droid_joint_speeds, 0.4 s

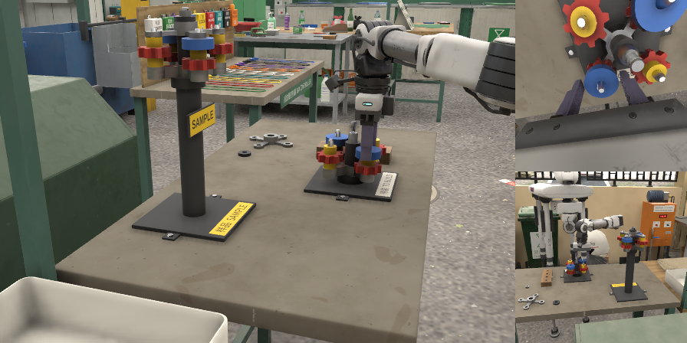R joints -57 98 81 131 78 92 123, 589 -56 943, -1 1 -100, -30 -95 0, 60. Torso joints 615. Base. Camera 794 1013 1265, 2 -94 -33, -100 -2 0

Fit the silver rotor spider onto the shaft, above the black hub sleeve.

[0.00, 0.09, -0.17, -0.06, -0.18, 0.08, -0.03, 0.46, 0.000, 0.000, 0.000, 0.000]
